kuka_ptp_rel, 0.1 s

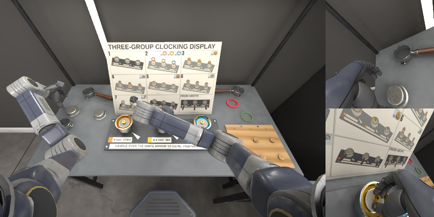R joints -5 44 -64 80 3 -112 103, 473 -1 66, 0 0 -100, 71 -70 0, 14, tips 15 31 125, 24 59 126, 5 59 125, -10 43 55, -22 42 51. L joints 31 47 14 58 5 -70 -24, 583 535 91, 0 0 -100, -94 -34 0, 75, tips 15 -2 124, 24 -92 125, 6 -92 125, -10 -40 66, -21 -40 59. Torso joints 664. Base. Head 0 53. Camera 108 2 659, 60 0 -80, 0 -100 0

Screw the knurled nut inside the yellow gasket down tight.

R: PTP_REL {A1 5.73, A2 -0.78, A3 -4.48, A4 4.52, A5 0.65, A6 5.62, A7 -7.91}
R: GRIP(19.9)
R: SET_thumb({thumb_x 0.0, thumb_y -2.0, thumb_z 0.1})
R: SET_index({index_x 0.1, index_y 1.6, index_z 0.0})
R: SET_middle({middle_x 0.0, middle_y 1.8, middle_z 0.1})
L: PTP_REL {A1 -0.02, A2 0.00, A3 -0.01, A4 0.10, A5 -0.01, A6 -0.09, A7 0.03}
L: GRIP(74.8)
